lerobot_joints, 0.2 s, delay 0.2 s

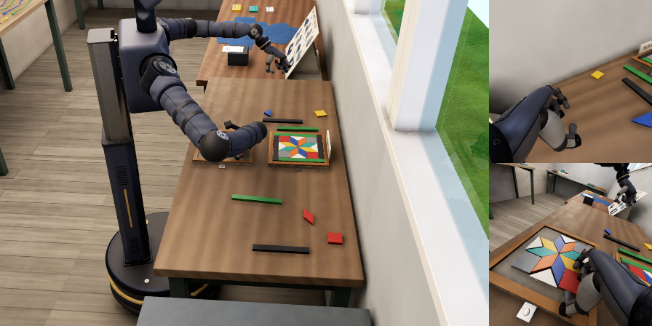R joints 56 64 -88 115 107 -45 -38, 334 -155 19, -33 14 -93, 26 96 5, 31, tips 16 15 108, 16 79 108, 6 44 72, -10 41 61, -22 40 56. L joints 57 58 -59 83 89 -49 6, 621 301 113, -5 -33 -94, -97 26 -4, 19, tips 17 -23 106, 17 -70 108, 6 -44 74, -10 -40 66, -22 -39 59. Torso joints 732. Base. Camera 44 -1705 1095, 17 80 -58, 98 -20 0
{"right_j1.pos": 56.4, "right_j2.pos": 64.5, "right_j3.pos": -88.2, "right_j4.pos": 115.3, "right_j5.pos": 107.4, "right_j6.pos": -44.7, "right_j7.pos": -38.0, "right_grip.pos": 32, "right_thumb_x.pos": 15.8, "right_thumb_y.pos": 15.1, "right_thumb_z.pos": 107.6, "right_index_x.pos": 15.7, "right_index_y.pos": 78.8, "right_index_z.pos": 108.1, "right_middle_x.pos": 6.4, "right_middle_y.pos": 43.8, "right_middle_z.pos": 71.7, "right_ring_x.pos": -10.2, "right_ring_y.pos": 41.3, "right_ring_z.pos": 61.3, "right_little_x.pos": -22.3, "right_little_y.pos": 40.5, "right_little_z.pos": 56.4, "left_j1.pos": 56.9, "left_j2.pos": 57.8, "left_j3.pos": -58.7, "left_j4.pos": 82.7, "left_j5.pos": 88.7, "left_j6.pos": -49.4, "left_j7.pos": 5.7, "left_grip.pos": 20, "left_thumb_x.pos": 16.6, "left_thumb_y.pos": -23.0, "left_thumb_z.pos": 106.5, "left_index_x.pos": 17.3, "left_index_y.pos": -70.1, "left_index_z.pos": 108.0, "left_middle_x.pos": 6.3, "left_middle_y.pos": -43.8, "left_middle_z.pos": 74.0, "left_ring_x.pos": -9.9, "left_ring_y.pos": -40.0, "left_ring_z.pos": 66.0, "left_little_x.pos": -21.6, "left_little_y.pos": -39.3, "left_little_z.pos": 59.4, "t1.pos": 731.6, "forward.pos": 0.0, "left.pos": 0.0, "turn_left.pos": 0.0}

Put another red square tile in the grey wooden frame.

{"right_j1.pos": 58.2, "right_j2.pos": 66.4, "right_j3.pos": -86.5, "right_j4.pos": 116.5, "right_j5.pos": 108.2, "right_j6.pos": -45.5, "right_j7.pos": -34.8, "right_grip.pos": 33, "right_thumb_x.pos": 16.1, "right_thumb_y.pos": 14.3, "right_thumb_z.pos": 107.7, "right_index_x.pos": 15.4, "right_index_y.pos": 79.5, "right_index_z.pos": 108.1, "right_middle_x.pos": 6.4, "right_middle_y.pos": 43.8, "right_middle_z.pos": 74.2, "right_ring_x.pos": -10.2, "right_ring_y.pos": 41.2, "right_ring_z.pos": 64.5, "right_little_x.pos": -21.3, "right_little_y.pos": 40.5, "right_little_z.pos": 58.4, "left_j1.pos": 57.0, "left_j2.pos": 57.7, "left_j3.pos": -58.7, "left_j4.pos": 82.7, "left_j5.pos": 88.7, "left_j6.pos": -49.4, "left_j7.pos": 5.8, "left_grip.pos": 20, "left_thumb_x.pos": 16.5, "left_thumb_y.pos": -22.9, "left_thumb_z.pos": 106.5, "left_index_x.pos": 17.4, "left_index_y.pos": -70.1, "left_index_z.pos": 107.9, "left_middle_x.pos": 6.3, "left_middle_y.pos": -43.8, "left_middle_z.pos": 73.5, "left_ring_x.pos": -10.0, "left_ring_y.pos": -40.0, "left_ring_z.pos": 66.0, "left_little_x.pos": -21.3, "left_little_y.pos": -38.6, "left_little_z.pos": 58.8, "t1.pos": 731.6, "forward.pos": 0.0, "left.pos": 0.0, "turn_left.pos": 0.0}
